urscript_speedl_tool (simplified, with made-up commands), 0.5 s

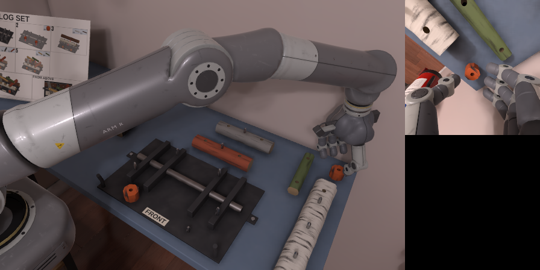R 399 568 599, 14 99 7, -21 -4 98, 48, tips 0 -36 176, 30 35 178, 0 34 178, -30 35 178. Base. Camera 640, 2 64 77, 100 -3 0

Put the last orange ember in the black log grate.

speedl(in_tool([0.000, 0.000, 0.018, 0.00, 0.00, -0.01]), a=5)
rq_move(172)
set_thumb([0.000, -0.002, -0.002])
set_index([0.000, 0.002, 0.000])
set_middle([0.000, 0.000, 0.000])
set_ring([0.000, 0.002, 0.000])
set_base([0.000, 0.000, 0.000])
